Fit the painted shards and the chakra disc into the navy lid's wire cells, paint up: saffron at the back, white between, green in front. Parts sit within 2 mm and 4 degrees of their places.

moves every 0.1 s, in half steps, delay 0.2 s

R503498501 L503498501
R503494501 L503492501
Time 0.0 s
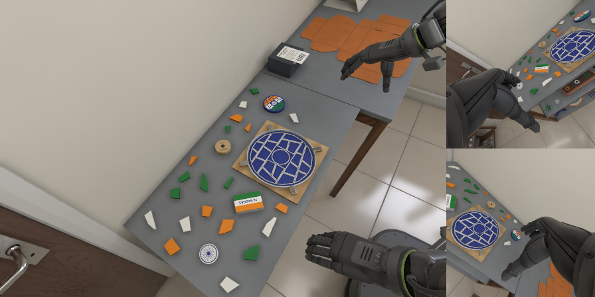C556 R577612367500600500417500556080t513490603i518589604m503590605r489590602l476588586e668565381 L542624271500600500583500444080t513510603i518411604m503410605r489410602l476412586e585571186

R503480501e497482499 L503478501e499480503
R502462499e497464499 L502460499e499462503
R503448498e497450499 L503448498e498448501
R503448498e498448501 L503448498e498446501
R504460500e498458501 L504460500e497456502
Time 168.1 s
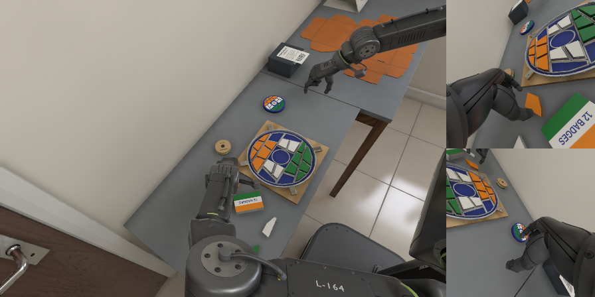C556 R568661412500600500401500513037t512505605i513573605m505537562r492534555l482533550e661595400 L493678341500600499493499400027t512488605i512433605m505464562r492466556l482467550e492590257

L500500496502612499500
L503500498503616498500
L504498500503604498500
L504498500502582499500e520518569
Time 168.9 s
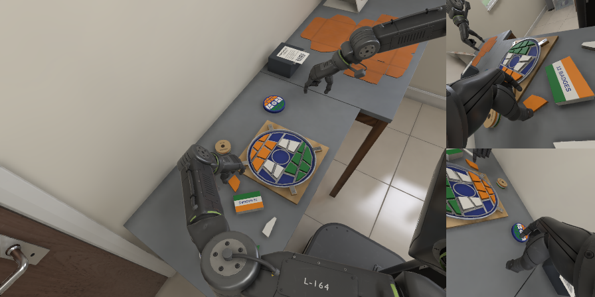C556 R567661411500600500401500513037t512505605i513573605m505537562r492534555l482533550e661595400 L493678340501600500413501451027t512488605i512433605m505464562r492466556l482467550e495612266

hold
hold
hold
hold
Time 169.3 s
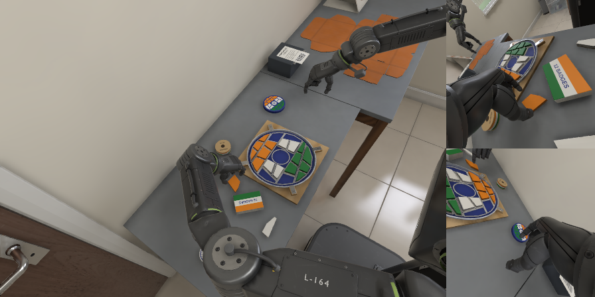C556 R567661411500600500401500513037t512505605i513573605m505537562r492534555l482533550e662595400 L492679340500600500412501452027t512488605i512433605m505464562r492466556l482467550e496612266

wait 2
L502522499
L503542498499502503500
L503548498e512522521
L501534497t500497500i500503500
L501516497500500500500t500495500i500505500
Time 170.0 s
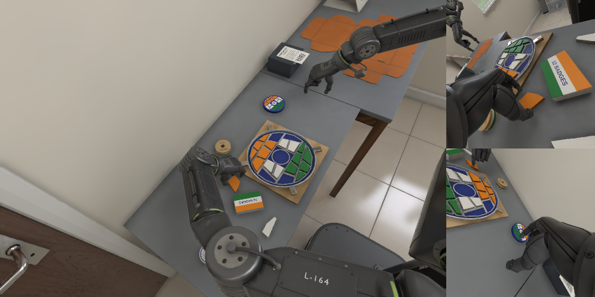C556 R567661411500600500401500513037t512505605i513573605m505537562r492534555l482533550e662595400 L492683340500600500412500453027t512488605i512433605m505464562r492466556l482467550e496614267

Lt500495500
Lt500495500i500504500
Lt500496500i500504500
Lt500496500i500504500
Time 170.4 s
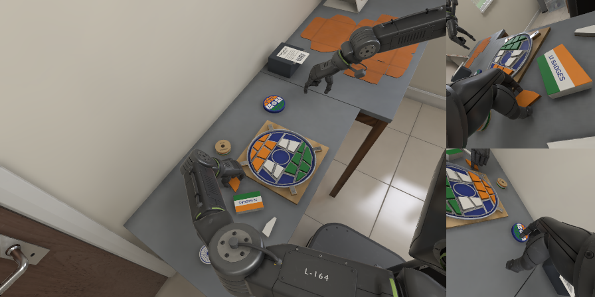C556 R568661411500600500401500513037t512505605i513573605m505537562r492534555l482533550e661595400 L492686340500600500412500453020t512484605i513438605m505464562r492466556l482467550e497616269

Lt500498500i500501500
Li500501500m500500499r500500499l500500499
Lr500500498l500500498
Lt500497499i500503499m500500498e503514498
Le506526494
Le509536492
L501496497e510534494
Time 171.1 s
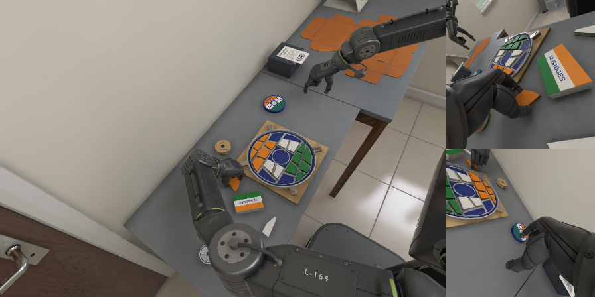C556 R567661411500600500401500513037t512505605i513573605m505537562r492534555l482533550e661595400 L492686340500600500412500453018t512482605i512439605m505464560r492466554l482467549e498616269

L500488496
L502474499500496500500
L512452509500484500500
L526434524500464500500
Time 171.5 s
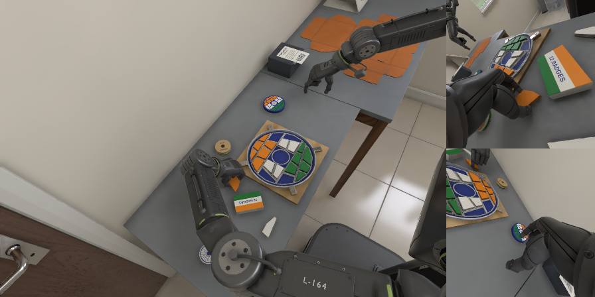C556 R567661411500600500401500513037t512505605i513573605m505537562r492534555l482533550e661595400 L493685340500600500412500453018t512482604i512439605m505464560r492466554l482467548e499621267

L544432544501438502500
L558442559501416502500
L569460570503400501500
L576476578502392499500
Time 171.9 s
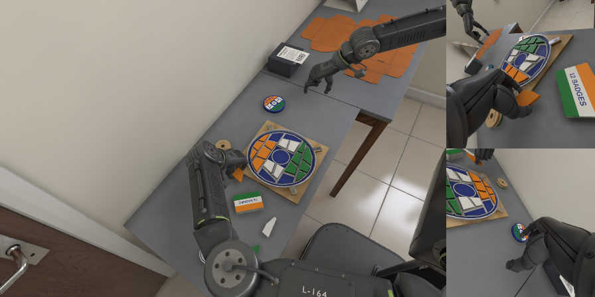C556 R567661411500600500401500513037t512505605i513573605m505537562r492534555l482533550e661595400 L497676345499600499425498434018t512482604i512439605m505464560r492466554l482467548e496617263

L582490579503390498500e504482535
L583496581503390498500e518508554
L584500583504386500500
L587502588505380501500
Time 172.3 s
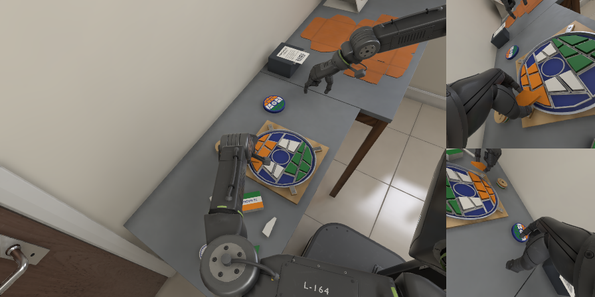C556 R567661411500600500401500513037t512505605i513573605m505537562r492534555l482533550e661595400 L509672358499600497476497403018t512482604i512439605m505464560r492466554l482467548e495612264

L585508589506378503500e576540629
L580516585506382503500e595536637
L568524571505400504500e598522626
L553532555503422505500e594524600
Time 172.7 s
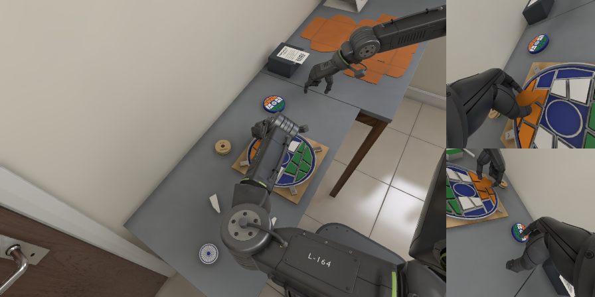C556 R567661411500600500401500513037t512505605i513573605m505537562r492534555l482533550e661595400 L523674372501600498542498409018t512482604i512439605m505464560r492466554l482467548e502618279

L536532534502450503500e570516568
L521526516501472502500e545516536
L506518503
hold
